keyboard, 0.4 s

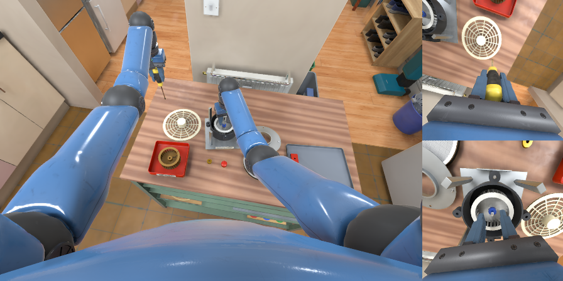R 65 755 531, 0 100 2, -96 0 -27, 33. L -227 583 637, 0 100 0, -100 0 0, 27. Base. Head -1 61. Camera 873, 0 87 49, 100 0 0

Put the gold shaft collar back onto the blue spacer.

R> a23 r43 s52 q4 z3 L> x26
